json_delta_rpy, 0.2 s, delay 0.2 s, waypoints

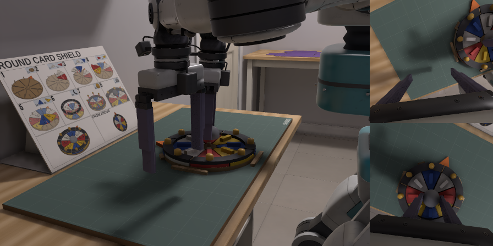R 391 62 72, 6 1 -100, 27 -96 1, 53. L 360 308 104, 0 0 -100, -25 -97 0, 128. Base. Camera 66 874 359, 42 -86 -29, -90 -43 -2

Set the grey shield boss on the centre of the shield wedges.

{"right": {"position": {"x": -1.5, "y": 0.5, "z": -1.9}, "rotation": {"roll": 0.1, "pitch": 0.1, "yaw": 0.1}, "grip": 0.40}, "left": {"position": {"x": 0.0, "y": 0.0, "z": 0.9}}}
